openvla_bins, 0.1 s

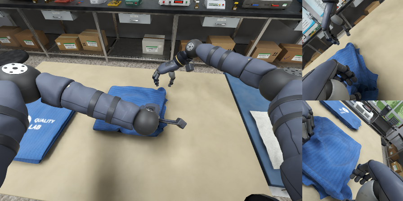R 65 -86 690, -4 66 75, -99 -10 4, 48, tips 15 16 125, 21 78 126, 4 78 126, -13 79 122, -28 80 109. L 12 92 581, 1 60 80, -11 80 -59, 24, tips 15 -27 124, 21 -66 125, 4 -66 125, -13 -67 122, -27 -69 109. Base. Head -7 49. Camera 545, 0 -66 -75

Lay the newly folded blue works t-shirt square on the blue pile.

128 128 128 128 128 128 126 128 128 128 128 128 128 128 128 128 128 128 128 128 128 128 128 126 128 125 128 128 67 128 130 128 128 126 128 128 126 128 128 126 128 128 126 128 128 128 128 128 128
